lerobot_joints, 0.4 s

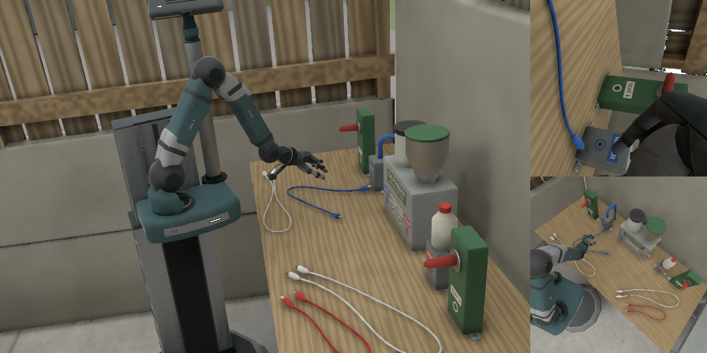R joints -98 27 130 -39 -59, 8 553 945, 44 63 -64, -77 63 9, 15, tips 15 27 124, 14 71 126, 6 44 74. Torso joints 624. Base. Camera 1623 -214 1780, -86 29 -42, 37 92 -11
{"j1.pos": -97.5, "j2.pos": 27.3, "j3.pos": 129.6, "j4.pos": -39.5, "j5.pos": -59.2, "grip.pos": 16, "thumb_x.pos": 15.3, "thumb_y.pos": 27.0, "thumb_z.pos": 124.2, "index_x.pos": 14.0, "index_y.pos": 70.7, "index_z.pos": 126.1, "middle_x.pos": 6.4, "middle_y.pos": 43.8, "middle_z.pos": 74.1, "t1.pos": 624.3, "forward.pos": 0.0, "left.pos": 0.0, "turn_left.pos": 0.0}

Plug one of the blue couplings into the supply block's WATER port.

{"j1.pos": -98.1, "j2.pos": 34.7, "j3.pos": 115.0, "j4.pos": -31.1, "j5.pos": -62.1, "grip.pos": 17, "thumb_x.pos": 15.8, "thumb_y.pos": 26.5, "thumb_z.pos": 124.4, "index_x.pos": 10.9, "index_y.pos": 69.9, "index_z.pos": 126.1, "middle_x.pos": 6.5, "middle_y.pos": 43.9, "middle_z.pos": 74.0, "t1.pos": 624.3, "forward.pos": 0.0, "left.pos": 0.0, "turn_left.pos": 0.0}
